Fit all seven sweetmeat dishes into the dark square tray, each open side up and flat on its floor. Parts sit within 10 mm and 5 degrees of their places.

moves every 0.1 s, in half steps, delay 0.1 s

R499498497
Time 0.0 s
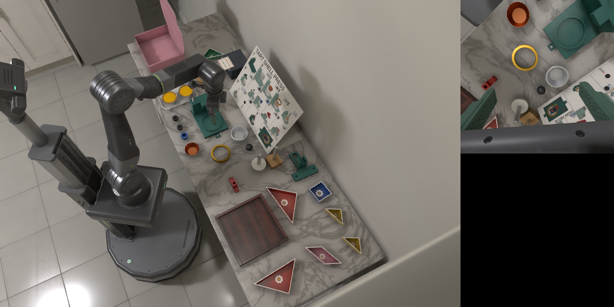C562 R475811462500600500514500599110e405715415

B498503500
B494509500
B488519500
R497500503 B481528500
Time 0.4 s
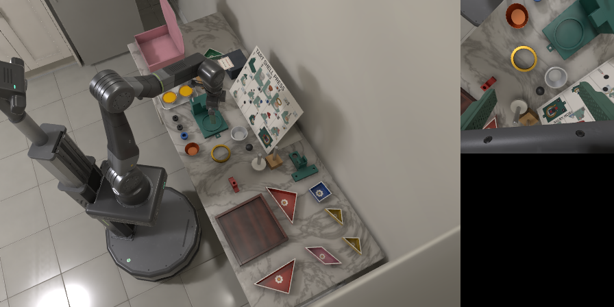C562 R474811464500600500514500599110e404715417

B476537500
B471544501
B468550501
B465553500
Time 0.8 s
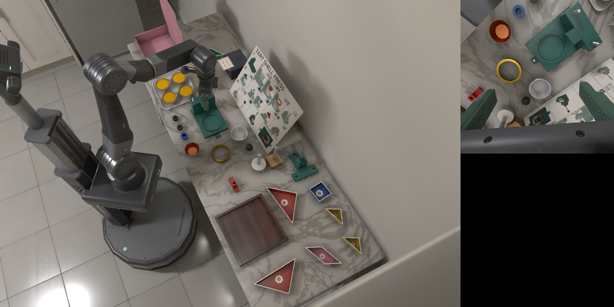C562 R466811483500600500514500599110e396715433

B463555500
B463556501
B464556501
B465553500
